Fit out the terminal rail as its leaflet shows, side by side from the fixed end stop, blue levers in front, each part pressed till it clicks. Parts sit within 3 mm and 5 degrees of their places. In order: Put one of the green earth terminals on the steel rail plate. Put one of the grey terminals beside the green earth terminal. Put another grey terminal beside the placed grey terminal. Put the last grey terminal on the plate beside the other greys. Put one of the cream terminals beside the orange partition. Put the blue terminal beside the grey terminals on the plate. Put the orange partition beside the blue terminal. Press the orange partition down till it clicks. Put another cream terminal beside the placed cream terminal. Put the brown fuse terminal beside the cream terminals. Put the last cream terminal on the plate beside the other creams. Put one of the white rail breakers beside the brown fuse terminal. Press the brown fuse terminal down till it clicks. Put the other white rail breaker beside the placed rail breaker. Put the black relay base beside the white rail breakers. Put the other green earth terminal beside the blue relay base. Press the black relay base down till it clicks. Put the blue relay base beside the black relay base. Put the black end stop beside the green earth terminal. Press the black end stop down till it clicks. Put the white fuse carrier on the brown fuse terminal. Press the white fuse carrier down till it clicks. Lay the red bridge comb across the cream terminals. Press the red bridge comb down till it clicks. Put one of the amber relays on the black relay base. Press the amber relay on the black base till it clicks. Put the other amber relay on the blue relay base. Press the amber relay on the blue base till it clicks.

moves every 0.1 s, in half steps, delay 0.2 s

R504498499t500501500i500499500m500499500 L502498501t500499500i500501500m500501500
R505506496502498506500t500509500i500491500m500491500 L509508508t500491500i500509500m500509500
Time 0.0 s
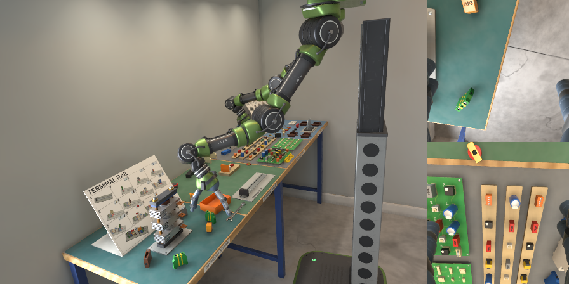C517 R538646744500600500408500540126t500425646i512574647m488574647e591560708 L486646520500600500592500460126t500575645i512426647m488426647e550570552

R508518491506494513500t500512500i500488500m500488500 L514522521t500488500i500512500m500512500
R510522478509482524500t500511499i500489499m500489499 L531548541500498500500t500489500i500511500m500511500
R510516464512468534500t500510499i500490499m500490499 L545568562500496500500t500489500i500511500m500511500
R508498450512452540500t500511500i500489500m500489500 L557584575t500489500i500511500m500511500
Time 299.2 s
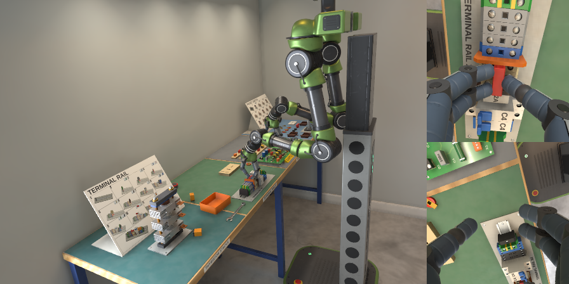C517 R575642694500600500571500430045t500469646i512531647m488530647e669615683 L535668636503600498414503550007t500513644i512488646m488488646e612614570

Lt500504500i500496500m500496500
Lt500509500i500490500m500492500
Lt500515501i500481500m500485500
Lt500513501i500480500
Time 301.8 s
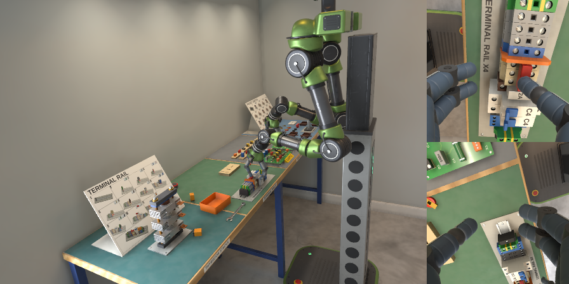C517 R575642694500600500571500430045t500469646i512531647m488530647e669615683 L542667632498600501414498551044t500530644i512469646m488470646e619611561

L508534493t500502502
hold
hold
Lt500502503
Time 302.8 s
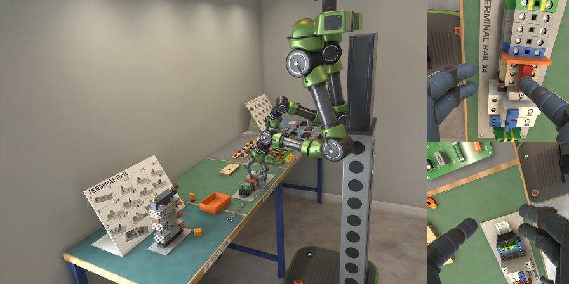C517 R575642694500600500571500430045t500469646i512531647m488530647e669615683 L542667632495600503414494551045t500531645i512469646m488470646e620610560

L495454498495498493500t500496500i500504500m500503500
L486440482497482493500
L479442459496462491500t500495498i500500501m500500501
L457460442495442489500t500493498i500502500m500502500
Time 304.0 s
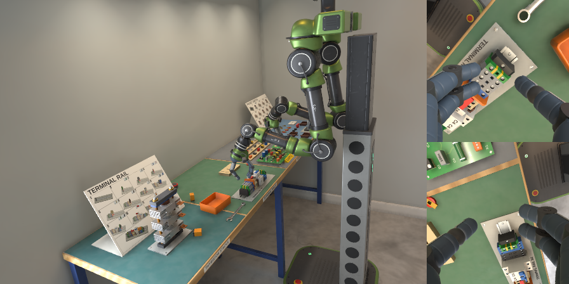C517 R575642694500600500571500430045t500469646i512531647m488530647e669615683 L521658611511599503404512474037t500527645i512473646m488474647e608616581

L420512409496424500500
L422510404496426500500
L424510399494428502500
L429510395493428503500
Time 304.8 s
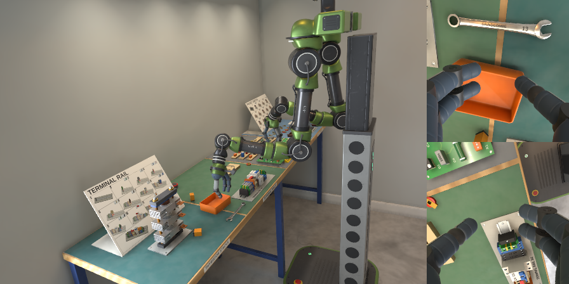C517 R575642694500600500571500430045t500469646i512531647m488530647e669615683 L496662581507599507454510412037t500527645i512474646m488474647e586617587

L447514375489438505500
L451518380489444505500
L456522391491452504500
L462526418493466503500
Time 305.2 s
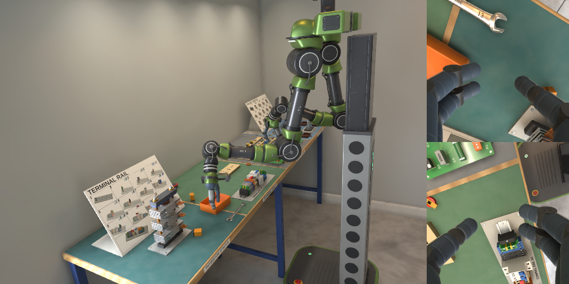C517 R575642694500600500571500430045t500469646i512531647m488530647e669615683 L486664561502600504490505401037t500527645i512474646m488474647e573615584

L471526445494478502500
L482520473
hold
hold
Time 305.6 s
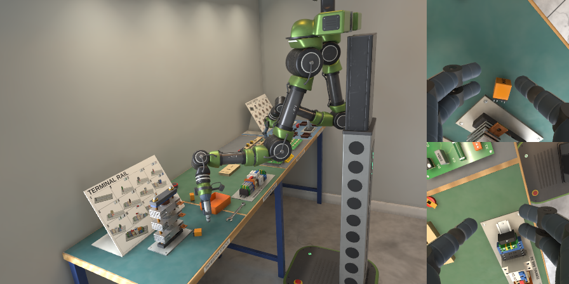C517 R574642694500600500571500430045t500469646i512531647m488530647e669615683 L479669544501600500514500401037t500527645i512474646m488474647e560611579

hold
hold
hold
hold
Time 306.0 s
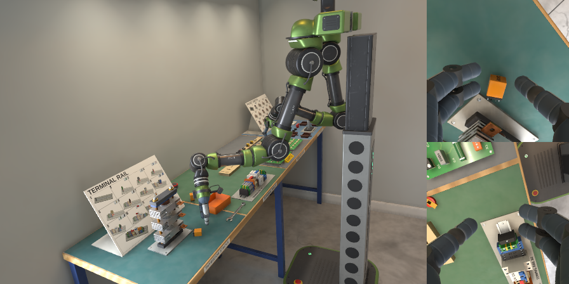C517 R575642694500600500571500430045t500469646i512531647m488530647e669615683 L478670544500600500515500401037t500527645i512474646m488474647e560611579

L503498503
hold
hold
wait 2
L502492499500498511500t500501500i500499500m500499500
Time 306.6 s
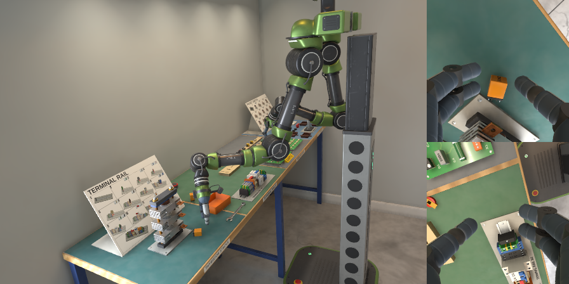C517 R575642694500600500571500430045t500469646i512531647m488530647e669615683 L478670544500600500515500401037t500527645i512474646m488474647e560611579

L499486498501494523500
L491478495502490542500
L482468492503486559500
L475462491503484572500
L472464490504482578500
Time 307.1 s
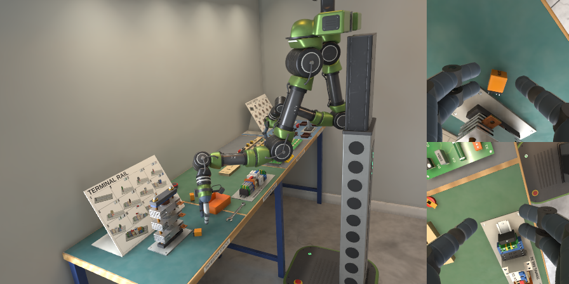C517 R574642694500600500571500430045t500469646i512531647m488530647e669615683 L477668544489599500518502402038t500528645i512473646m488473647e565612580

L475488491505484571500
L478518494506488558500
L486538497505492539500
L493544499
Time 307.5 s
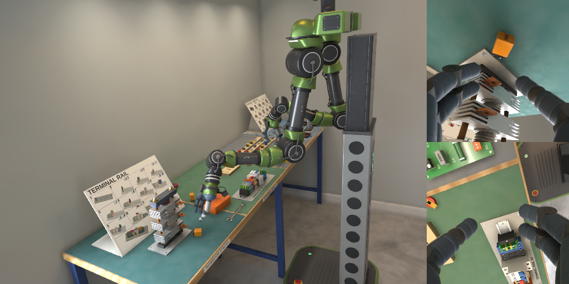C517 R575642694500600500571500430045t500469646i512531647m488530647e669615683 L471663542446584498524514404038t500528645i512473646m488473647e581616582

L500532500
L502516499500500504500
hold
hold
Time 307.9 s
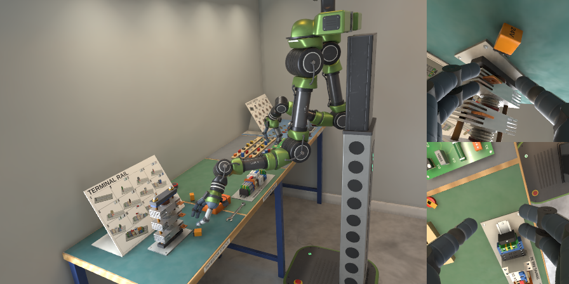C517 R575642694500600500571500430045t500469646i512531647m488530647e668615683 L469670541436577498525519405038t500528645i512473646m488473647e583617583

hold
L503514501500502500500
L502530499
L502544499
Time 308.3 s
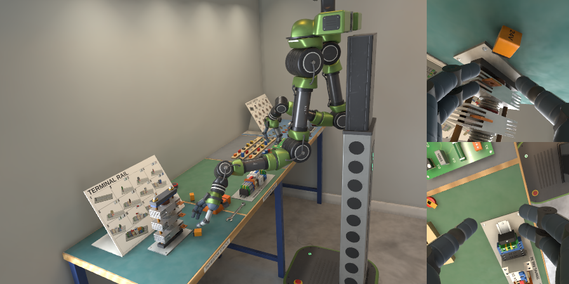C517 R575642694500600500571500430045t500469646i512531647m488530647e668615683 L469670541435576498525519405038t500528645i512473646m488473647e584617583

L502544499t500497500i500503500m500503500
L503542501t500493498i500505499m500505499
L503538501t500497500i500503500m500503500
L504526500t500493498i500506499m500506499
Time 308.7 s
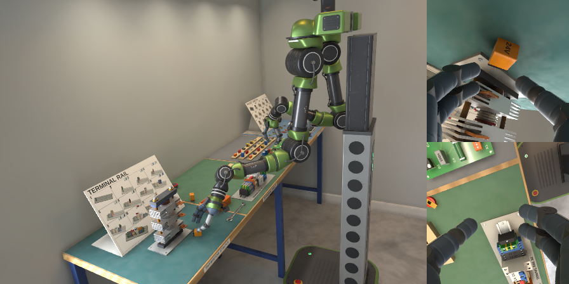C517 R575642694500600500571500430045t500469646i512531647m488530647e669615683 L469677541436576499524519405036t500527645i512474646m488474647e582617583

Lt500485495i500512497m500512497
Lt500502501i500499501m500499501
L502500499t500505502i500497501m500500501
Lt500498500i500504499m500501500
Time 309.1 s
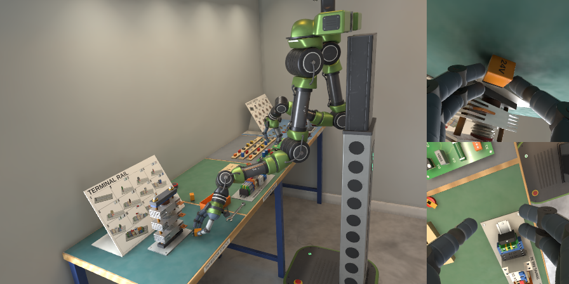C517 R575642694500600500571500430045t500469646i512531647m488530647e669615683 L469681541436576499524519405021t500519643i512480645m488481645e582616582

Lt500480492i500516495m500515495
Lt500467483i500526489m500525489
Lt500468482i500527488m500528487
Lt500473485i500532485m500516493
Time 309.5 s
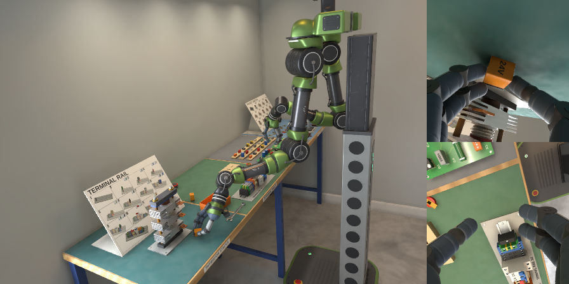C517 R575642694500600500571500430045t500469646i512531647m488530647e669615683 L469682541436576499524519405020t500518644i512480646m488481646e582616582

Lt500478489i500530488m500501502
L504498498t500483492i500525491m500490507
Lt500488496i500527490m500484509
L503500497t500487494i500528488m500486507
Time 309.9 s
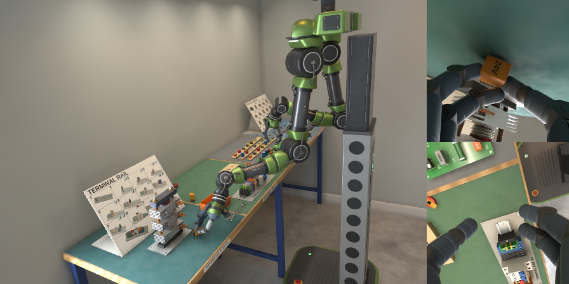C517 R575642694500600500571500430045t500469646i512531647m488530647e669615683 L469681541435576499524519405006t500512642i512477647m488501638e582616582

Lt500485493i500529487m500489505
L503496497t500483492i500525490m500496503
L504488498t500484493i500526490
L504472498
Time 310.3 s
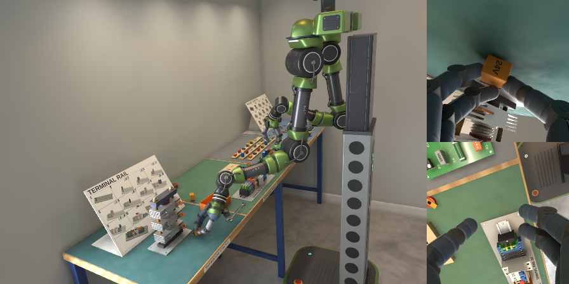C517 R575642694500600500571500430045t500469646i512531647m488530647e669615683 L469681541435576499524519405011t500513643i512477647m488494642e582616582

L502458499t500485494i500524491m500497502
L502464499t500486494i500522492m500496502
L502478499t500487495m500495502
Lt500488495i500521492
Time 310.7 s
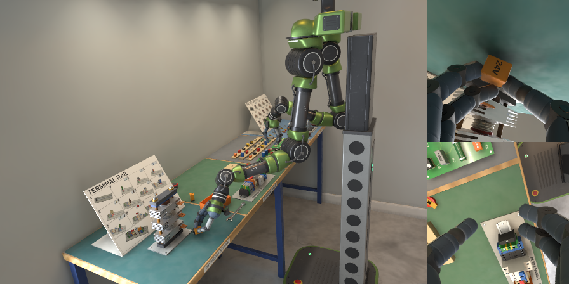C517 R575642694500600500571500430045t500469646i512531647m488530647e669615683 L470678541436576499524519405011t500513643i512477647m488494643e583617583

Lt500489496m500495503
Lm500496502
Lt500490496i500523491m500498501
L503496501i500520493
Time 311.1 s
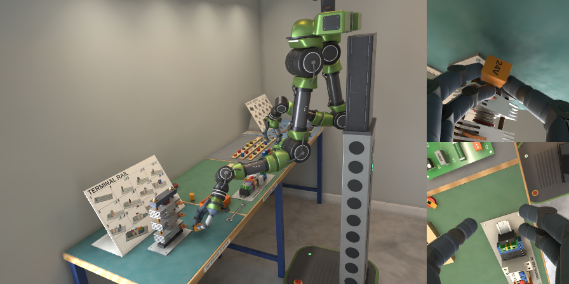C517 R575642694500600500571500430045t500469646i512531647m488530647e668615683 L470676541436577499524519405013t500514643i512477647m488490645e583617583

L503494503t500491497i500519494m500498501
L507478508499502498500i500520493
L512458519496506495500i500521492
L514438546489518489500i500518494m500498501
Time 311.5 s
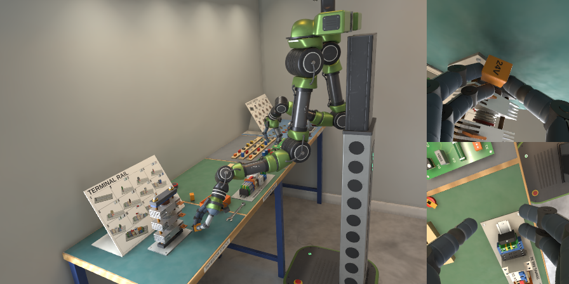C517 R575642694500600500571500430045t500469646i512531647m488530647e668615683 L470675541436576499524519405013t500514644i512477647m488490645e583617583

L515430574484530483500t500492497i500517494m500497501
L513434601478542477500i500516495
L512442614476550473500t500493497i500515495m500497501
L511454618473554470500i500516494
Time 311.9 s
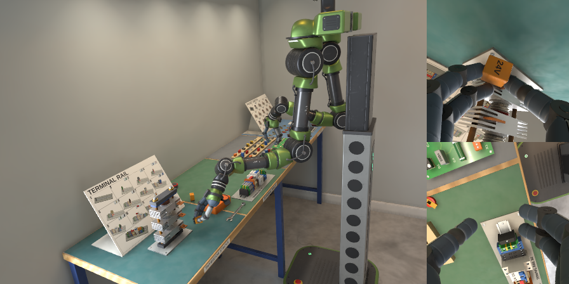C517 R575642694500600500571500430045t500469646i512531647m488530647e668615683 L472666549441581501514511402015t500515644i512478647m488488646e586617585

L514464620470556469500i500519493m500499500
L516472619468556470500t500491497m500501500
L518476620468556470500t500489496i500520493m500502499
L522478618466558470500t500488495i500520492m500503499
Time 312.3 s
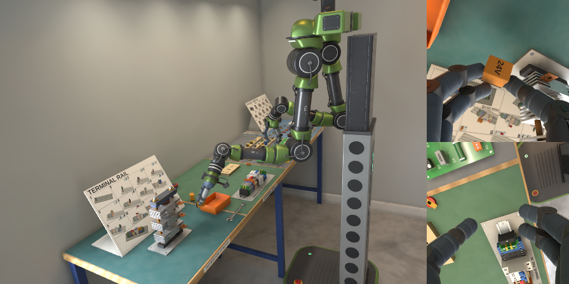C517 R575642694500600500571500430045t500469646i512531647m488530647e668615683 L473659566455589503488497401016t500516644i512479646m488487646e586617586

L524480618465558471500
L527482614463558472500m500501500
L529484613461556473500
L533486612461556473500
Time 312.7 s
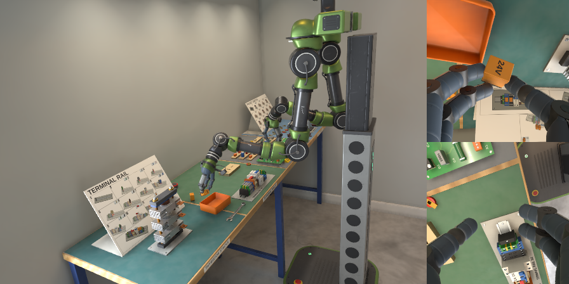C517 R575642694500600500571500430045t500469646i512531647m488530647e669615683 L476656586471596496455483412015t500516644i512479646m488488646e585617588

L533488614460556475500
L535490613458558476500
L537492612454556478500
L540494613453556480500
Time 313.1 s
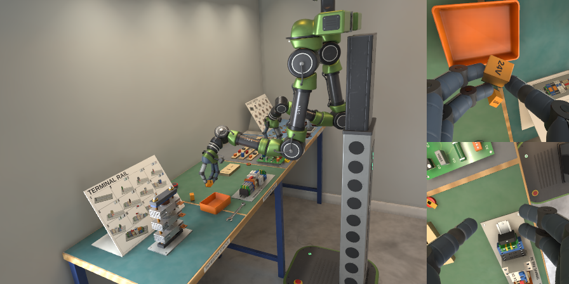C517 R575642694500600500571500430045t500469646i512531647m488530647e669615683 L481654605483597481426475437015t500516644i512479646m488488646e582616592

L540498613454554482500
L540504615455554484500
L541512613454552487500
L540528613454552488500
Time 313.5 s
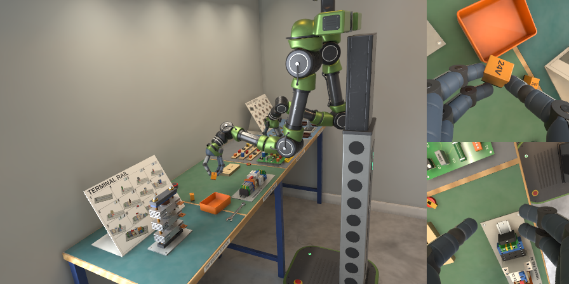C517 R575642694500600500571500430045t500469646i512531647m488530647e669615683 L488653626485589458407473477015t500516644i512479646m488488646e579615600

L538546610455550490500
L531568591465542493500
L522584569474532493500
L514584540485520495500
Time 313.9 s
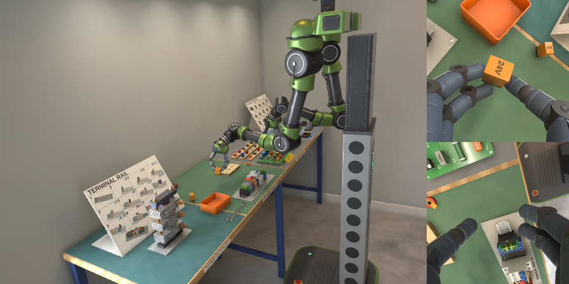C517 R575642694500600500571500430045t500469646i512531647m488530647e669615683 L493656642477578442403478508015t500516644i512479646m488488646e578614606

L506568519494512496500
L504542505
L502520499
hold
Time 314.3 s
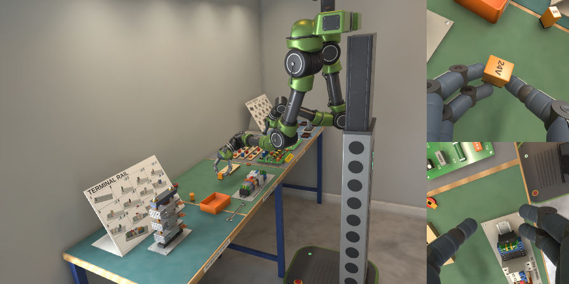C517 R575642694500600500571500430045t500469646i512531647m488530647e669615683 L496670652470571436405483525015t500516644i512479646m488488646e576611613

hold
hold
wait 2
L501498497
L500498496
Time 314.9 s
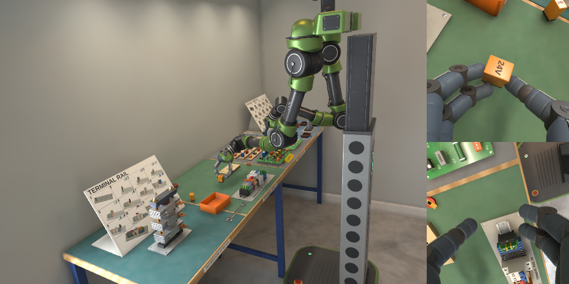C517 R575642694500600500571500430045t500469646i512531647m488530647e669615683 L496672652470572437405483526015t500516644i512479646m488488646e576611613

hold
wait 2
L504514498497502499500
L504530498496502500500
L506536498496502500500
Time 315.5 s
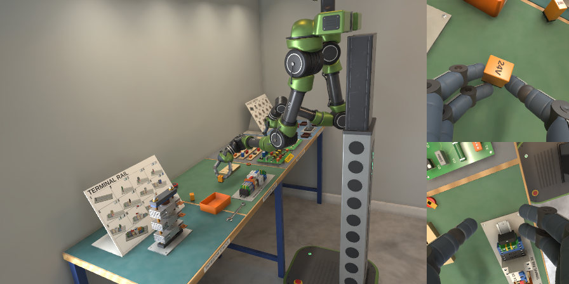C517 R575642694500600500571500430045t500469646i512531647m488530647e669615683 L496672651470572437405483526015t500516644i512479646m488488646e576611613

L504532498
L502524499
L502522499
L502514499
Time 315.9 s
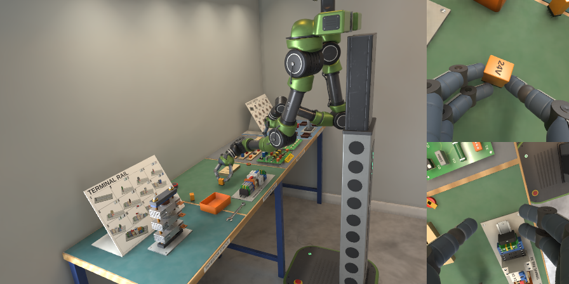C517 R575642694500600500571500430045t500469646i512531647m488530647e669615683 L496678651470570436405484527015t500516644i512479646m488488646e575610615

hold
Lt500489496m500499501
hold
hold
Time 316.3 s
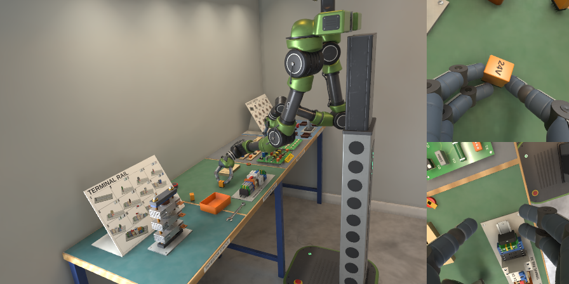C517 R575642694500600500571500430045t500469646i512531647m488530647e669615683 L496680651470570436405484527015t500516644i512479646m488488646e574610616

Lt500494498i500510497
Lt500499500i500500501m500500499
Lt500501500i500499500m500499500
Lt500503500i500498500m500497500
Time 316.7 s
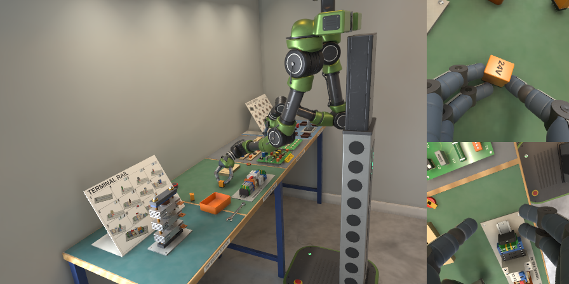C517 R575642694500600500571500430045t500469646i512531647m488530647e669615683 L496680651470571436405484527016t500516644i512479646m488488646e574610616

Lt500504499i500497499m500495500
Lt500508500i500492500m500487500
Lt500508501i500493500
Li500498500m500491501
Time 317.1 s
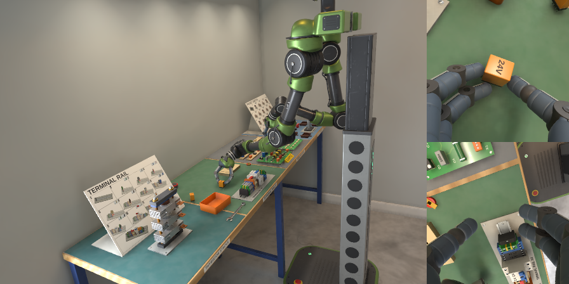C517 R575642694500600500571500430045t500469646i512531647m488530647e669615683 L496680651470571436405484527021t500519644i512477647m488486646e574610616

Li500502500
Li500502500
Lt500503500i500499500m500497500
L506496498i500499500
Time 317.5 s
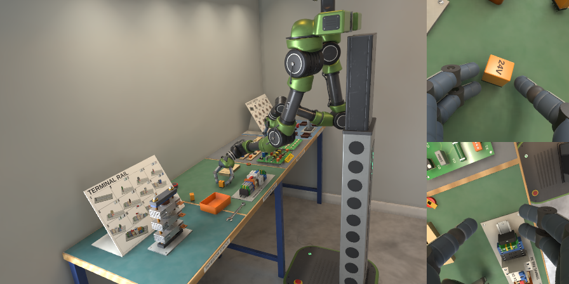C517 R575642694500600500571500430045t500469646i512531647m488530647e669615683 L496680651470571436405484527037t500527645i512473647m488474647e574610616

L506486498
L506468498
L503448497
L501432497
L499430492508498493500t500498500i500502500m500502500
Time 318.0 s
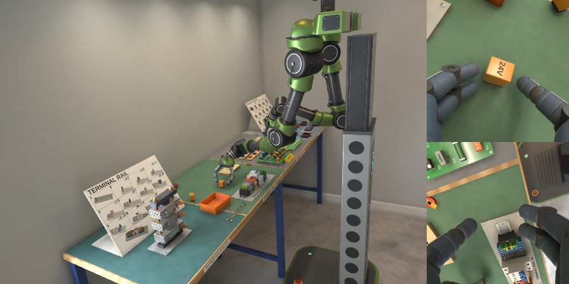C517 R575642694500600500571500430045t500469646i512531647m488530647e669615683 L497678651470571436405484527041t500530645i512472647m488472647e576611614

L497438482525496477500t500492498i500506499m500507499
L494456474548496463500t500497499i500503499m500503499
L493476473568498455500t500491497i500507498m500508498
L494492481580502459500t500503502i500498501m500498501
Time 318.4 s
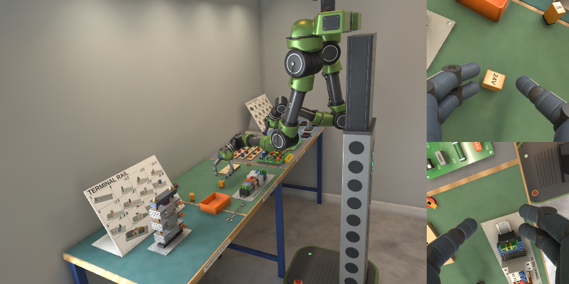C517 R575642694500600500571500430045t500469646i512531647m488530647e669615683 L497667650476577441404489525033t500525645i512475646m488475646e578613608

L494500491583504466500t500504502m500497501
L498508501571502478500
L500518504551502488500t500502500
L502522504530500494500
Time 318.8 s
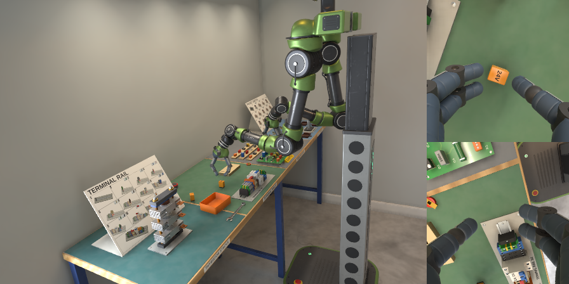C517 R575642694500600500571500430045t500469646i512531647m488530647e669615683 L496666648496598481403501524034t500526646i512475647m488475646e581616597

L501518502
hold
L503502501502500499500
hold
